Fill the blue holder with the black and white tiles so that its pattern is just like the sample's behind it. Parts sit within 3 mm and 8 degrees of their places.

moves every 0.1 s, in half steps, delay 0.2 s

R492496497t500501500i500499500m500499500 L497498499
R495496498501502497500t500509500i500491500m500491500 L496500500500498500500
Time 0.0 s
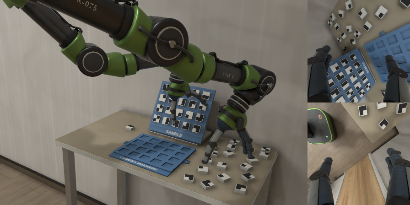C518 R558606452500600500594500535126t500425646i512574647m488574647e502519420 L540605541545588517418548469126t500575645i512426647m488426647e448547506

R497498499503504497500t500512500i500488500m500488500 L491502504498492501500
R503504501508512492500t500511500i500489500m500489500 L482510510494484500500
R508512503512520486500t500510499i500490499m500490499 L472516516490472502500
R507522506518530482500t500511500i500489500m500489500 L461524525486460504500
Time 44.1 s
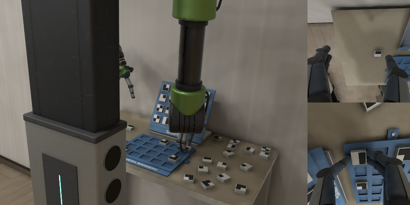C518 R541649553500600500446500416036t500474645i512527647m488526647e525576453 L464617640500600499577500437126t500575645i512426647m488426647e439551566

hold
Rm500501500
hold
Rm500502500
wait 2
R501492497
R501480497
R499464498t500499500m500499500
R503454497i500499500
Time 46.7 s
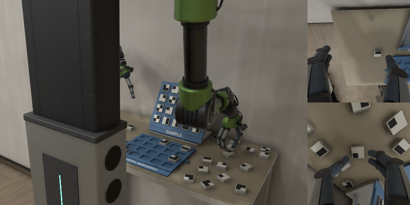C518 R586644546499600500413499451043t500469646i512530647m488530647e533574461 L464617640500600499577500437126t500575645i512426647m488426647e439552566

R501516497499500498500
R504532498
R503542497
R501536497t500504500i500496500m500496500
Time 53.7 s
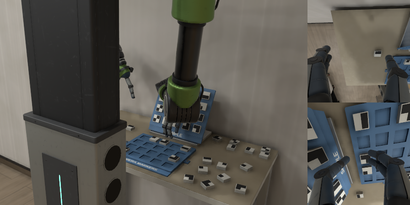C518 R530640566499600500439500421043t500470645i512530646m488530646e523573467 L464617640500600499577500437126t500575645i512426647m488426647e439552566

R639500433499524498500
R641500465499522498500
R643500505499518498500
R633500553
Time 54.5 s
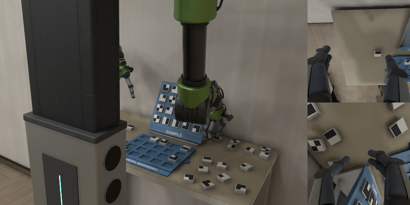C518 R575640562499600500425499433043t500469645i512530646m488530646e532573466 L464617640500600499577500437126t500575645i512426647m488426647e439551566

R528512577532498526500
R504508550536500530500
R494506533532502524500
R494504522519500514500
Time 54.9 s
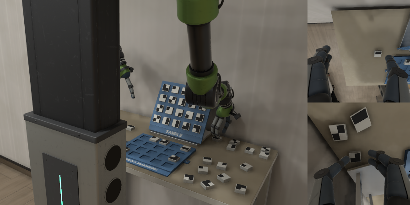C518 R583643579490599510426499432043t500469645i512530646m488530646e542566484 L464617641500600499577500437126t500575645i512426647m488426647e439552566

hold
hold
hold
hold
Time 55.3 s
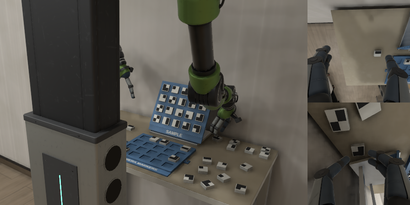C518 R582644583482596520426500432043t500469645i512530646m488530646e544565485 L464617640500600499577500437126t500575645i512426647m488426647e439552566

R498498496
hold
hold
R499504498
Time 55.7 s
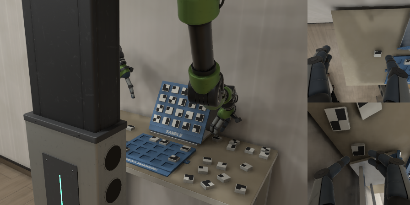C518 R582644583482596520426500432043t500469645i512530646m488530646e544565485 L464617640500600499577500437126t500575645i512426647m488426647e439552566

R499512498500502500500
R499520498
R501526497
R501528497
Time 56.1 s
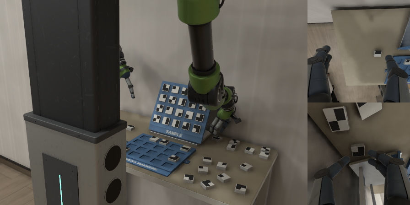C518 R582645583482596520426500433043t500469645i512530646m488530646e544565485 L464617640500600499577500437126t500575645i512426647m488426647e439552566

R500528496
R498520496
hold
hold
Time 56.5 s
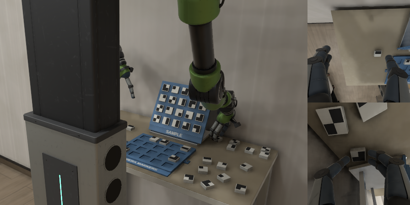C518 R582650583482596520426500433043t500469645i512530646m488530646e545564487 L464617640500600499577500437126t500575645i512426647m488426647e439552566

Rt500504500i500496500m500496500
Rt500507500i500493500m500493500
R501498497t500503500i500498500m500498500
Rt500502500i500498500m500498500
Rt500499500i500500501m500495500
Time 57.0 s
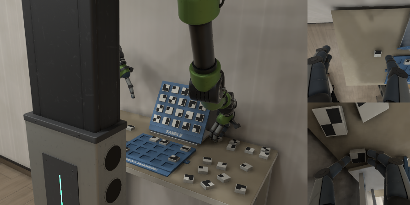C518 R582651583482596521426500433037t500473645i512527646m488527646e545563488 L464617640500600499577500437126t500575645i512426647m488426647e439552566

Rm500495500
Rm500501500
Rt500504499i500497499m500500499
Rt500508498i500495498m500498499
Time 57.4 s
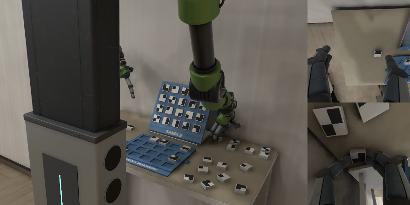C518 R582651583482596520426500433034t500473645i512526647m488523647e545563488 L464617640500600499577500437126t500575645i512426647m488426647e439552566

Rt500510498i500493498m500493499
Rt500508498m500493498
R502498490t500504499i500496499m500495499
R503498481
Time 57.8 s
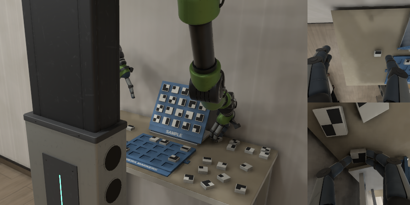C518 R582651583482596520426500433032t500475645i512525646m488524646e545563488 L464617640500600499577500437126t500575645i512426647m488426647e439552566

R507498471
R511498463t500505499
R511500463
R509498470t500504499i500497499m500497499
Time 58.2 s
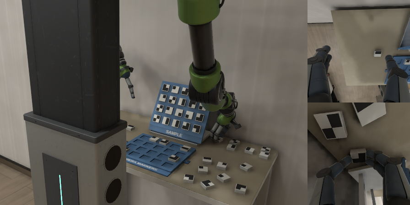C518 R583651581482596521426500433032t500475645i512525646m488524646e545564485 L464617640500600499577500437126t500575645i512426647m488426647e439552566

R505500481t500501500i500499500m500499500
Rt500499500i500501500m500501500
Rt500498500i500502500m500502500
Rt500497500i500504500m500504500
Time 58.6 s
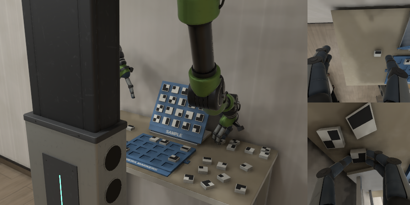C518 R584651576482596521426500433032t500475645i512525646m488524646e544567481 L464617640500600499577500437126t500575645i512426647m488426647e439552566

Rt500497500
Ri500503500
Ri500503500
R499496498
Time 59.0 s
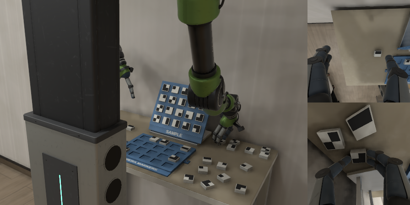C518 R584651576482596521426500433038t500472645i512528646m488527646e544567481 L464617640500600499577500437126t500575645i512426647m488426647e439552566

R499490498
R499482498498500501500m500501500
R499476498493500494500t500499500i500499500
R499474498486500488500m500501500
R496474502479500481500t500499500m500501500
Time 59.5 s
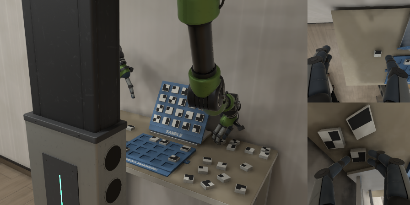C518 R584650576482596520426500433041t500471645i512530646m488528646e544567480 L464617640500600499577500437126t500575645i512426647m488426647e439552566

R496478502476500478500
R497480503475500476500
R496486502478500479500i500501500
R498490501486500486500
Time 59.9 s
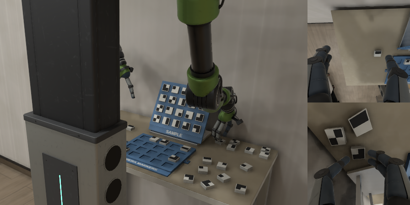C518 R584646576490599511426500433042t500470645i512529646m488529647e542566483 L464617640500600499577500437126t500575645i512426647m488426647e439552566

hold
Rt500499500
hold
hold
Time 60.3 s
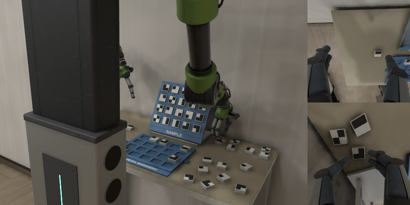C518 R584645576500600501426500433043t500470645i512530646m488529647e541565486 L464617640500600499577500437126t500575645i512426647m488426647e439552566

R499514498
R499528498497502499500
R499538498
R499534498t500503500i500496500m500496500
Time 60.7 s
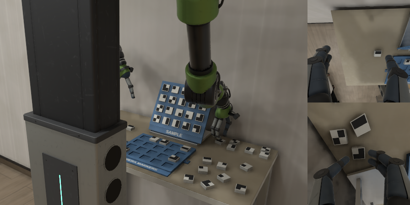C518 R584645576500600500426500433043t500469645i512530646m488529647e541565487 L464617640500600499577500437126t500575645i512426647m488426647e439552566

R501522497t500508500i500493500m500493500
Rt500503500i500498500m500497500
Rt500502500i500498500m500498500
Rt500499500i500495500
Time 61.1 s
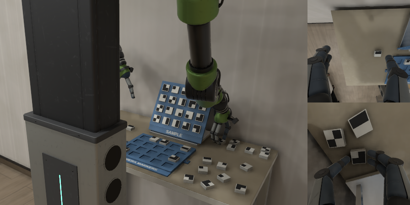C518 R584651577500600499425499434038t500472645i512527646m488526647e542563490 L464617640500600499577500437126t500575645i512426647m488426647e439552566

Ri500495500
hold
Rt500503500i500500499m500498500
Rt500507499i500498499m500496499
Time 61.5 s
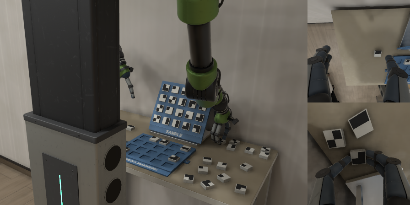C518 R584651576500600499425500434034t500473645i512524647m488525647e542563490 L464617640500600499577500437126t500575645i512426647m488426647e439552566

Rt500510497i500496498m500494498
Rt500508498i500494499
R498490496t500508498i500493499m500493499
R498478496m500493498
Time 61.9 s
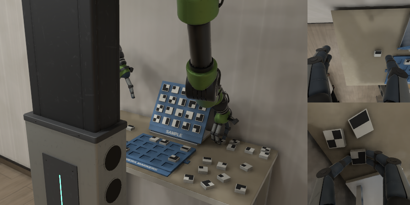C518 R584651577500600499425500434032t500475645i512524646m488524646e542563490 L464617640500600499577500437126t500575645i512426647m488426647e439552566

R498464496i500493498
R500456494m500493498
R496456474
R485462448500502500500
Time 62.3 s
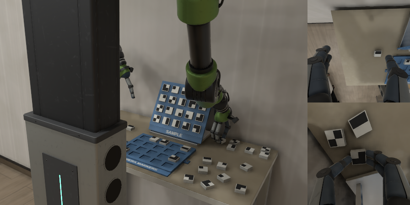C518 R584649576500600499425500434031t500475645i512524647m488524646e541564488 L464617640500600499577500437126t500575645i512426647m488426647e439552566

R462470418500504500500
R436476399
R406484398501500502500
R384490409501496502500
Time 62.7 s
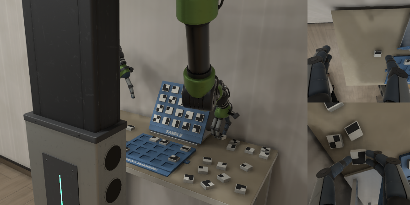C518 R582642570500600499425500434031t500475645i512524646m488524646e538569479 L464617640500600499577500437126t500575645i512426647m488426647e439552566

R364496439500490500500
R353500470498484501500
R349500502498480501500
R348500526498478501500
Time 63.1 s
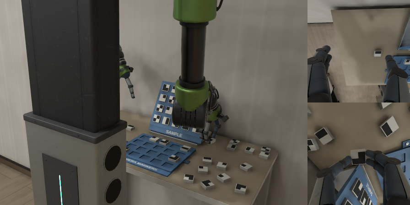C518 R564640555500600500425500433031t500475645i512524646m488524646e529575460 L464617640500600499577500437126t500575645i512426647m488426647e439552566

R352500544501480502500
R354500556501480502500
R358498565501482502500
R361498573501482502500
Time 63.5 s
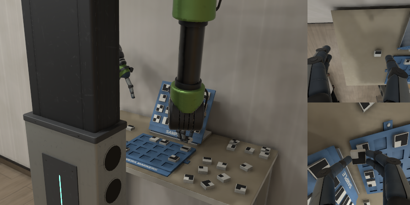C518 R539640558501600499434500425031t500475645i512524646m488524646e525575458 L464617640500600499577500437126t500575645i512426647m488426647e439551566

R365500576501486502500
R369502576501488502500
R383508568501490502500
R403514558501492502500
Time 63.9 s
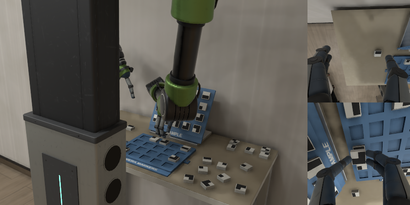C518 R515640570501600500442500419031t500475645i512524646m488524646e520572471 L464617640500600499577500437126t500575645i512426647m488426647e439551566

R432518539
R459520521
R482514508
hold
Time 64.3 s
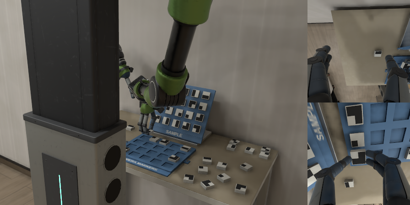C518 R497643580500600499446500416031t500475645i512524646m488524646e512566485 L464617640500600499577500437126t500575645i512426647m488426647e439552566

hold
hold
hold
R501508497
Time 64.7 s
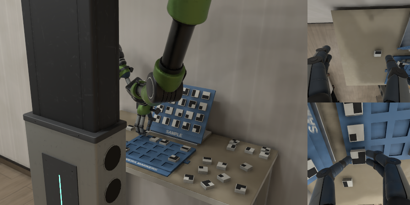C518 R495645582500600500446500416031t500475645i512524646m488524646e511564488 L464617640500600499577500437126t500575645i512426647m488426647e439552566

R499518498500498500500
R501522497
R501520497
R501514497
